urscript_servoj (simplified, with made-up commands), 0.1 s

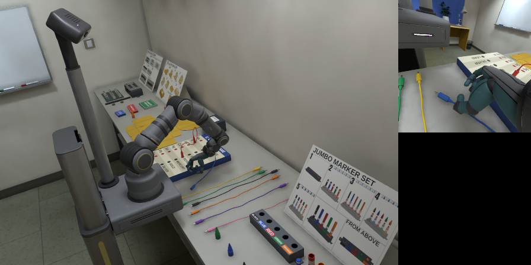R joints -18 57 2 88 25 78 -112, 326 157 55, -43 -34 -84, -61 79 -1, 13, tips 14 22 90, 14 58 92, 5 37 62. Torso joints 585. Base. Camera -114 -1189 981, 31 84 -45, 90 -41 -14
servoj([-0.3077, 0.9944, 0.0263, 1.5360, 0.4277, 1.3618, -1.9550])
rq_move(214)
set_thumb([0.014, 0.022, 0.090])
set_index([0.014, 0.058, 0.092])
set_middle([0.005, 0.037, 0.062])
set_torso([0.585])
set_base([0.000, 0.000, 0.0000])

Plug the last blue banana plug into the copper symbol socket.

servoj([-0.3037, 1.0216, 0.0279, 1.5254, 0.4287, 1.3481, -1.9632])
set_thumb([0.013, 0.021, 0.091])
